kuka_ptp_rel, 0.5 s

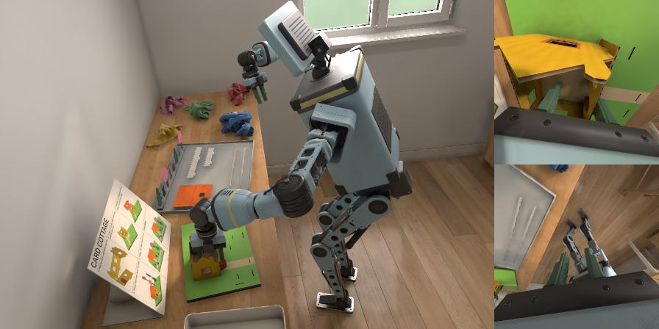R joints 131 49 -95 105 -57 97 -96, 423 -216 242, -33 16 -93, -45 -89 0, 30. L joints 126 89 -119 92 -99 75 120, 375 631 36, -6 16 -99, -91 -41 -1, 54. Torso joints 417. Base. Camera -99 1396 1036, 30 -77 -57, -95 -30 -10

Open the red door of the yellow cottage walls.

L: PTP_REL {A1 -1.05, A2 -0.03, A3 -0.18, A4 2.94, A5 -6.16, A6 1.30, A7 -1.99}
